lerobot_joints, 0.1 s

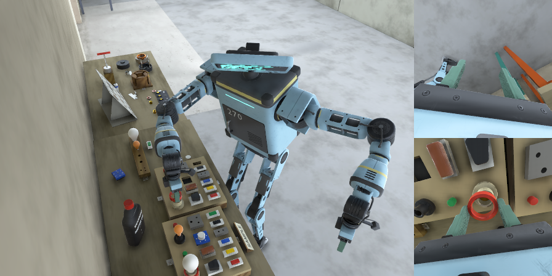R joints 96 6 -89 63 -99 86 83, 551 -15 121, 0 -1 -100, 44 90 -1, 56. L joints 66 106 -80 100 96 -60 96, 249 646 107, 0 1 -100, 97 24 0, 68. Torso joints 479. Base. Camera 1151 802 1258, -55 -55 -63, -70 72 -2
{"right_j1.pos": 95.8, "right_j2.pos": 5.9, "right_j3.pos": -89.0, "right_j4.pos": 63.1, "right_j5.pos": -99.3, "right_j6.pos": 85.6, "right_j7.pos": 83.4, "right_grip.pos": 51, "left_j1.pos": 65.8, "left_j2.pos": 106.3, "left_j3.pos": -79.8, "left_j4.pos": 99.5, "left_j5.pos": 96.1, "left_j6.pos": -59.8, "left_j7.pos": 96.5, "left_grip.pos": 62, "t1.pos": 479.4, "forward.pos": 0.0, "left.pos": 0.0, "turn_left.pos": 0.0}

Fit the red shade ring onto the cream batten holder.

{"right_j1.pos": 95.0, "right_j2.pos": 5.0, "right_j3.pos": -89.3, "right_j4.pos": 62.1, "right_j5.pos": -99.8, "right_j6.pos": 84.7, "right_j7.pos": 83.5, "right_grip.pos": 42, "left_j1.pos": 65.8, "left_j2.pos": 106.3, "left_j3.pos": -79.8, "left_j4.pos": 99.6, "left_j5.pos": 96.2, "left_j6.pos": -59.7, "left_j7.pos": 96.5, "left_grip.pos": 62, "t1.pos": 479.4, "forward.pos": -0.1, "left.pos": 0.0, "turn_left.pos": 0.0}
